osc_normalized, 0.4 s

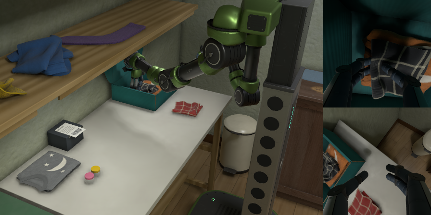R 411 -385 128, 40 -7 -91, -69 -68 -25, 40, tips 0 -29 145, 12 28 147, -12 28 147. L 655 -142 52, 0 0 -100, 5 -100 0, 18, tips 0 18 145, 12 -17 146, -12 -17 146. Base. Camera -304 1533 1040, 38 -78 -49, -89 -45 3

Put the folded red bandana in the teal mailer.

[0.000, 0.000, 0.000, 0.000, 0.000, 0.000, 0.37, 0.000, 0.000, 0.000, 0.000, 0.000, 0.000, 0.000, 0.000, 0.000, -0.002, 0.004, 0.003, 0.000, 0.000, 0.000, 0.55, 0.000, 0.020, -0.001, 0.000, -0.025, -0.001, 0.000, -0.021, 0.000, 0.000, 0.000, 0.000]
